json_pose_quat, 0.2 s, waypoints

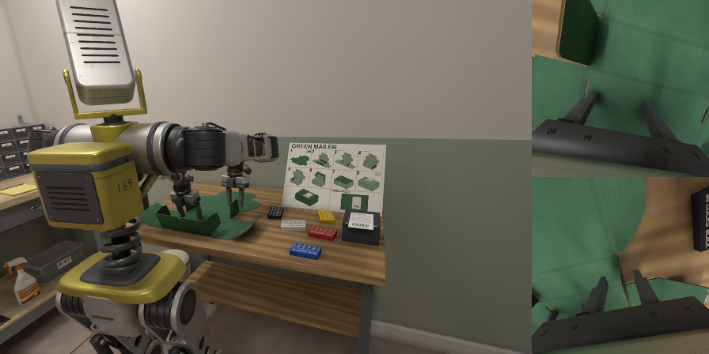R 513 -110 52, -15 3 -99, -19 -98 -1, 45. L 447 67 17, 21 -4 -98, -18 -98 0, 79. Base. Camera -550 -502 519, 93 22 -30, 22 -98 -5
{"right": {"position": [0.513, -0.110, 0.052], "rotation": [0.010, -0.993, 0.093, 0.077], "gripper": 0.045}, "left": {"position": [0.447, 0.067, 0.017], "rotation": [0.009, 0.990, -0.088, 0.109], "gripper": 0.079}, "base": [0.000, 0.000, 0.000]}

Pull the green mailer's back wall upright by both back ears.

{"right": {"position": [0.515, -0.112, 0.051], "rotation": [0.008, -0.992, 0.093, 0.087]}, "left": {"position": [0.445, 0.067, 0.005], "rotation": [0.008, 0.991, -0.089, 0.104], "gripper": 0.080}}
